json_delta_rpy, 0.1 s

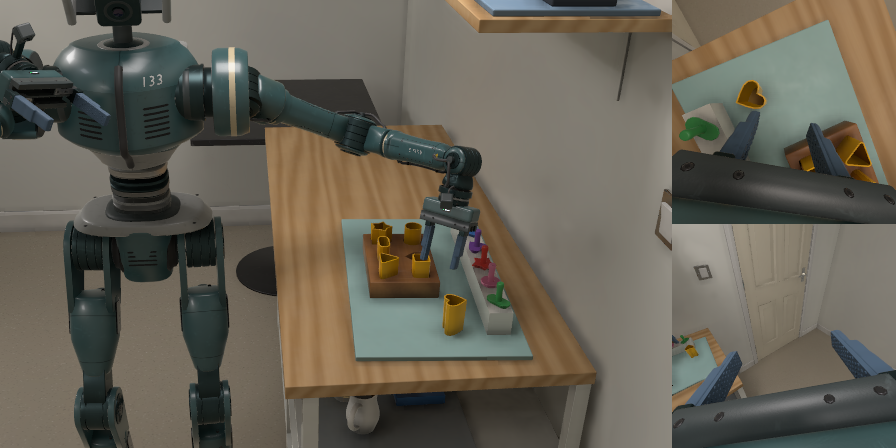R 446 -26 1347, 61 72 -32, 79 -57 23, 110. L 234 634 954, 25 -21 -94, -64 -77 0, 59. Base. Camera 1718 244 1797, -89 10 -45, 10 99 2

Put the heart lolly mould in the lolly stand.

{"left": {"position": {"x": 14.3, "y": 5.8, "z": -9.2}, "rotation": {"roll": -0.1, "pitch": -0.1, "yaw": -3.2}}}
